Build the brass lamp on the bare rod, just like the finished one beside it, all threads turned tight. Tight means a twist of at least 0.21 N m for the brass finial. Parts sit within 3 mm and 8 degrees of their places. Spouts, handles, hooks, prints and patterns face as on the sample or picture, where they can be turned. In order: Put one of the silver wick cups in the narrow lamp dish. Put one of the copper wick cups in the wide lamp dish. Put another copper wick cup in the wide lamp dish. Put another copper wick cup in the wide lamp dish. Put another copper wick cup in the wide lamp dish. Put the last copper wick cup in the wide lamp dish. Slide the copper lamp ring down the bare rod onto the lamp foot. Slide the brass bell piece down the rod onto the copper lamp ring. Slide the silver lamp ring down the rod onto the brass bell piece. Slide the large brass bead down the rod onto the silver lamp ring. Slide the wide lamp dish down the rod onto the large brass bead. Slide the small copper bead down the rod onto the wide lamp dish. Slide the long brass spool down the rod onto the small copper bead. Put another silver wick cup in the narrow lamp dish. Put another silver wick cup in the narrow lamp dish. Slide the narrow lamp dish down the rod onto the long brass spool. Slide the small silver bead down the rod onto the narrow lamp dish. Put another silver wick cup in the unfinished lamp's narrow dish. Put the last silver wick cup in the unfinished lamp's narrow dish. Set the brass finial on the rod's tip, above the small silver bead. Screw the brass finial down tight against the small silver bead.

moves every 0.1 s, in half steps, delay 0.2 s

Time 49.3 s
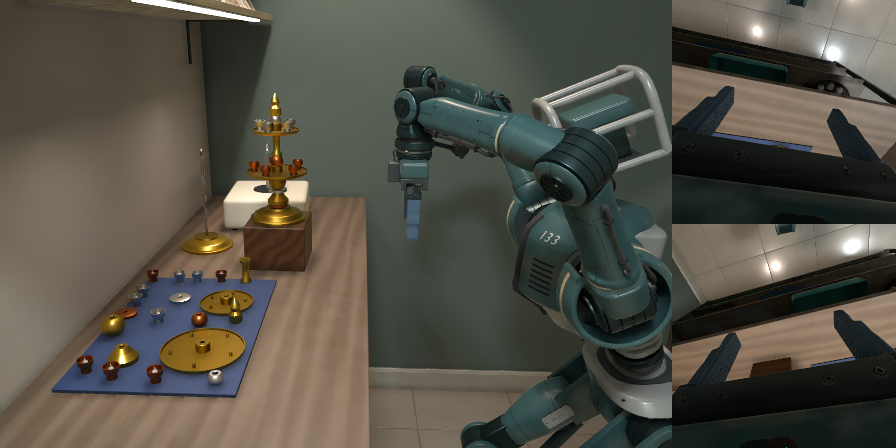C519 R548583572499600500492500400110e603551618 L535589491500600500492500400110e581547433

hold
R500496500 L500496500
R500486500e500486500 L500486500e500486500
R500474500e500472500 L500474500e500472500
R500462500e500462500 L500462500e500462500
R500452500e499458497 L500452500e499458502
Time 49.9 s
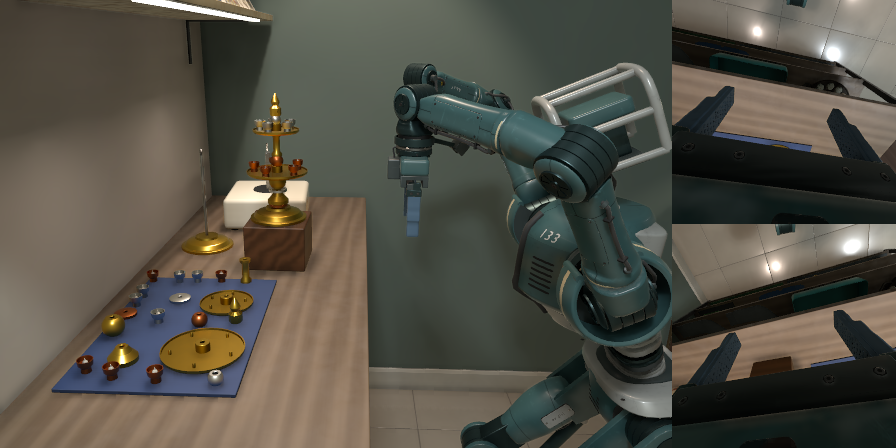C519 R548580572500600500492500400110e602550618 L535587491500600500492500400110e581546433

R501448498e499456497 L500448500e501456503
R501454498e501458498 L500454500e500458500
R500460500e500460500 L500460500e500460500
R499460502e500460500 L500460500e500460500
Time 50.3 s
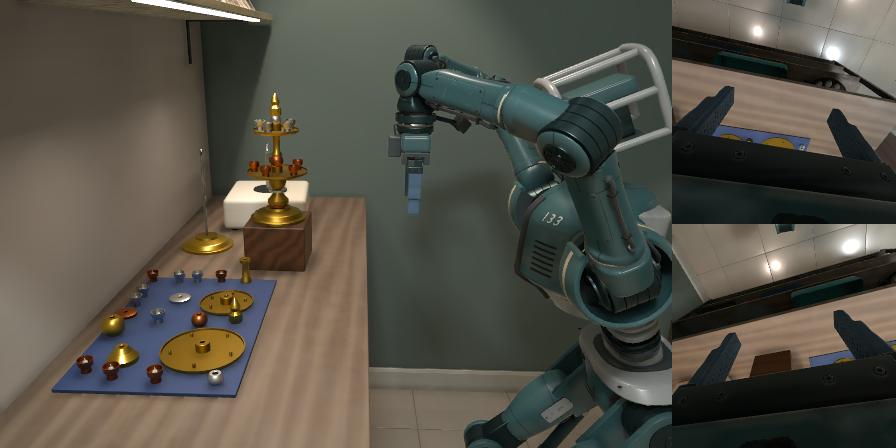C519 R548570571499600500492500400110e602541618 L535577491500600500492500400110e581538434

R499460502e500460500 L500460500e500460500
R500462500e500460500 L500462500e500460500
R500462500e500460500 L500462500e500460500
R500460500e500460500 L500460500e500460500
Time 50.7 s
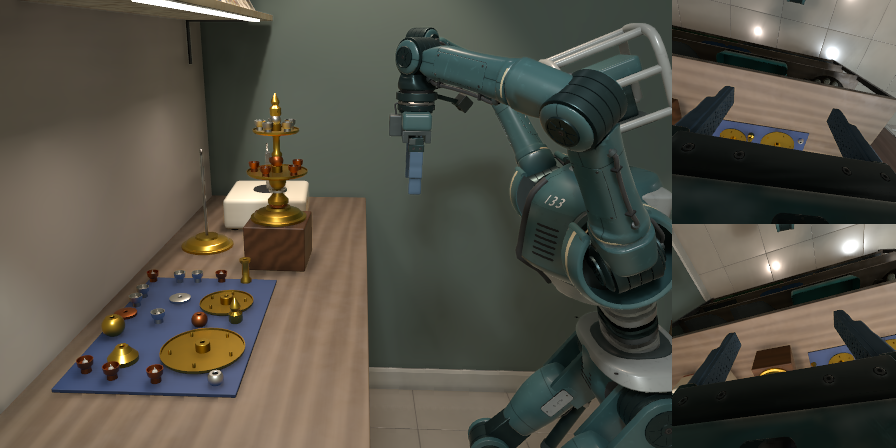C519 R548561572500600500492500400110e602532618 L535568491500600500492500400110e581529434

R500460500e500460500 L500460500e500460500
R500462500e499460502 L500462500e500460500
R500462500e499460502 L500462500e500460500
R500462500e499460502 L500462500e500460500
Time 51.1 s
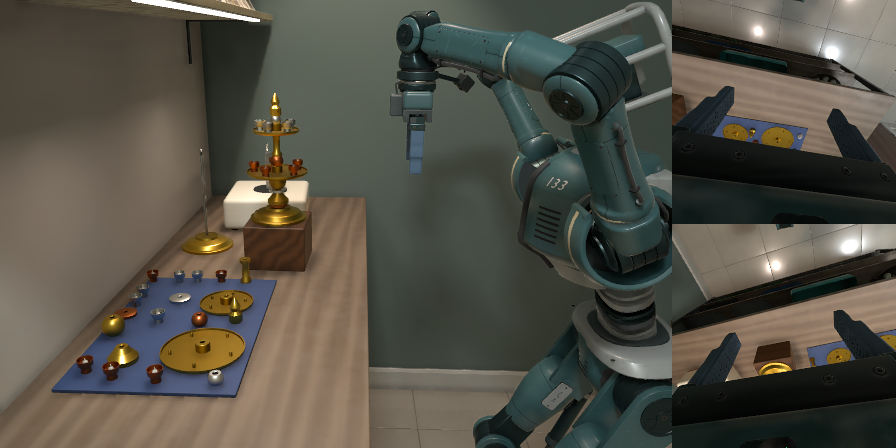C519 R548553572499600500492500400110e602524618 L535559491500600500492500400110e581520434

R500468500e501460503 L500468500e499460497
R500482500e500472504 L500480500e499470497
R500494500
hold
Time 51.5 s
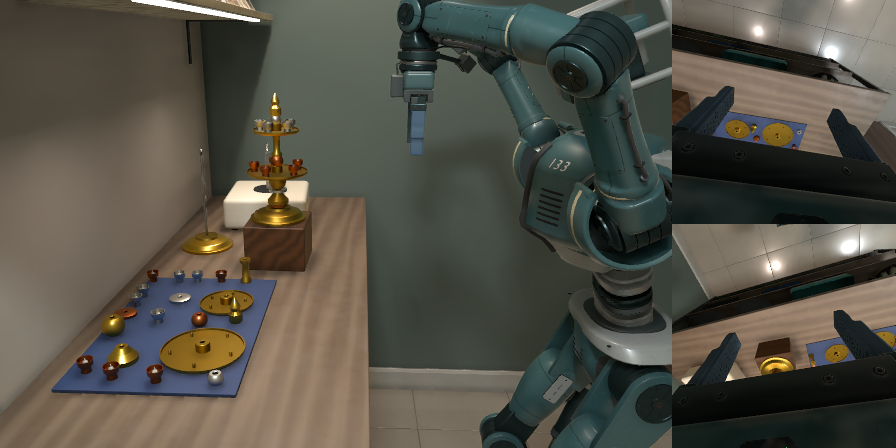C519 R548545572500600500492500400110e602515618 L535552491500600500492500400110e581511433

hold
hold
hold
L500500500
L499502502
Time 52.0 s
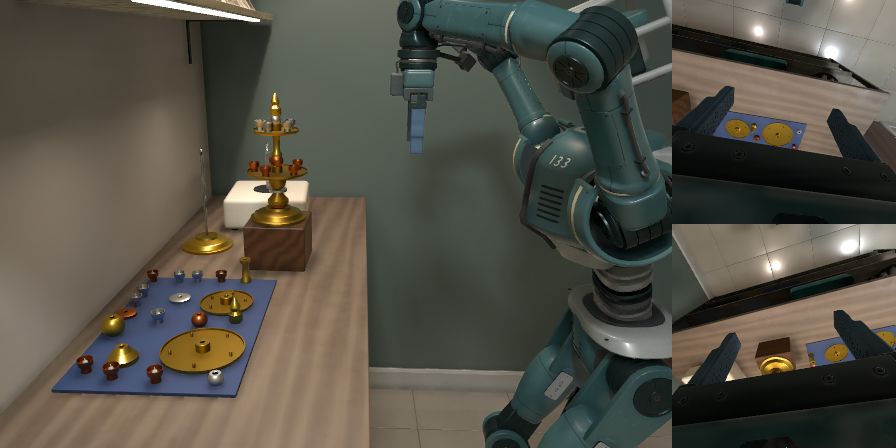C519 R548545572500600500492500400110e602514619 L535552491500600500492500400110e581510433

L500506506501500498500
L500508511e487508499
L499510513503500497500e482512497
L498514514505502498500e480514496
L500516517506502496500e479516498
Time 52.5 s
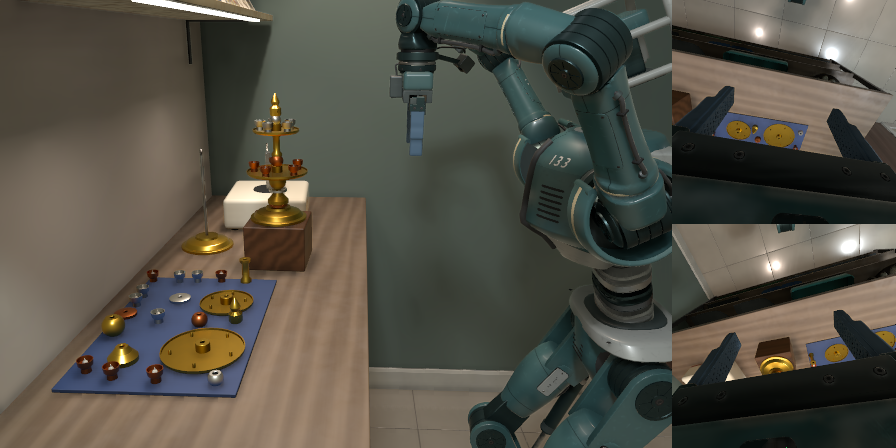C519 R548545572499600500492500400110e602514618 L535553493501600501492501400110e580511433

L500518522506500496500e475520498
L501520524507500494500e470524499
L502522527509500495500e468526498
L503524529509500493500e467530497
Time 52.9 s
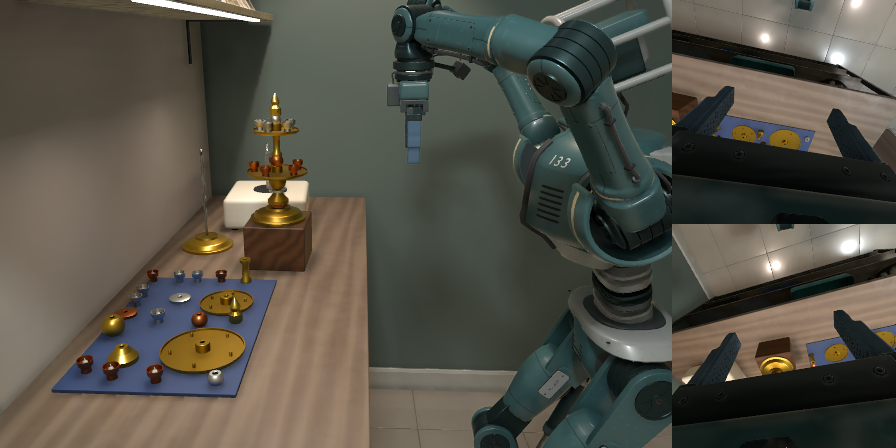C519 R548545572499600500492500400110e602514619 L535557497504600505492505400110e575514433

L502524531511500494500e465536496
L504524532512498492500e463540496
L504524532515498491500e461544495
L504522532515496491500e462548493
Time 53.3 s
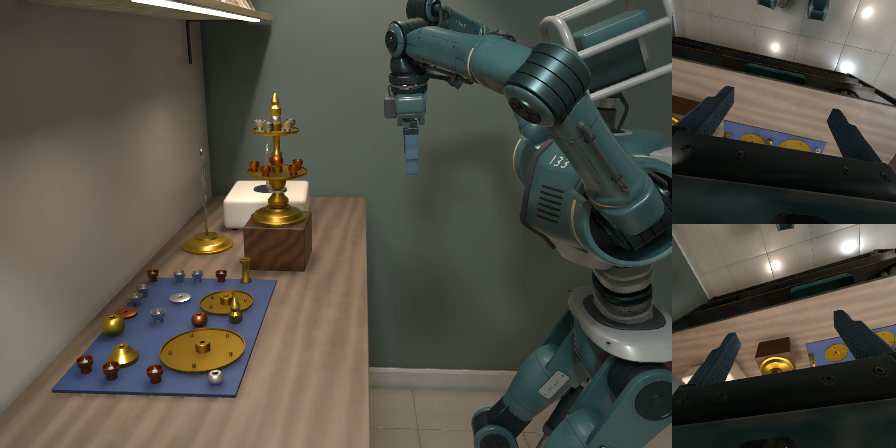C519 R548545572499600500492500400110e602514618 L536562504510599513493514401110e566523432

L506522533517494490500e462554493
L506520533518494488500e464558492
L505518530520492487500e466562493
L503514529520488487500e469566492
